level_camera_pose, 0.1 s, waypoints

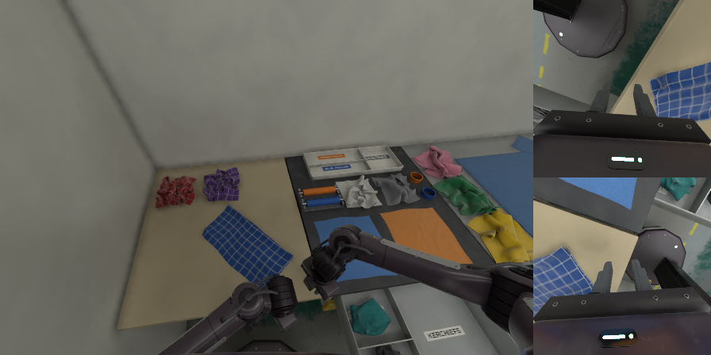R 150 759 210, -1 100 3, 52 3 -85, 31. L 27 760 137, -2 100 3, -52 -4 85, 37. Base. Head 0 49. Camera 1641, 0 75 66, 100 0 0
R537690302499600503552503415031 L507690284498600503448496585037 B500500500 E500500

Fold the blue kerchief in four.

R537690302498600504551504414031 B551452626 E498500
